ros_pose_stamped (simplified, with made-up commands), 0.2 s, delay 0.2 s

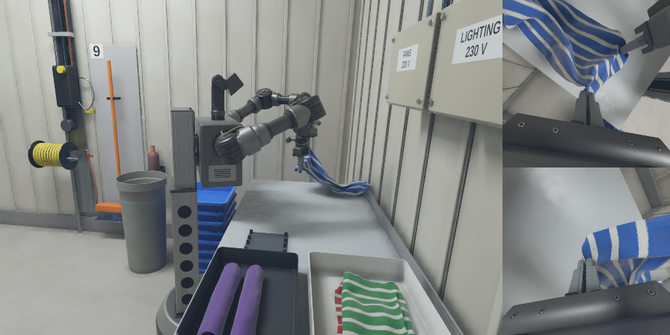R 487 48 140, 6 9 -99, 70 71 11, 3. L 576 204 210, -14 -36 -92, -98 -11 19, 3. Base. Camera -124 -1482 558, 21 94 -25, 98 -22 1
right_pose: {position: {x: 0.4865, y: 0.0476, z: 0.1402}, orientation: {x: 0.379, y: 0.924, z: 0.053, w: 0.012}}
right_gripper: {position: 0.0032}
left_pose: {position: {x: 0.5763, y: 0.2043, z: 0.2097}, orientation: {x: 0.741, y: -0.643, z: 0.067, w: 0.183}}
left_gripper: {position: 0.0028}
base: {forward: 0.0000, left: 0.0000, turn_left: 0.000}

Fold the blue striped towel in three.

right_pose: {position: {x: 0.4848, y: 0.0124, z: 0.1828}, orientation: {x: 0.304, y: 0.951, z: 0.047, w: 0.007}}
right_gripper: {position: 0.0000}
left_pose: {position: {x: 0.5594, y: 0.1846, z: 0.2307}, orientation: {x: 0.818, y: -0.557, z: 0.034, w: 0.137}}
left_gripper: {position: 0.0044}
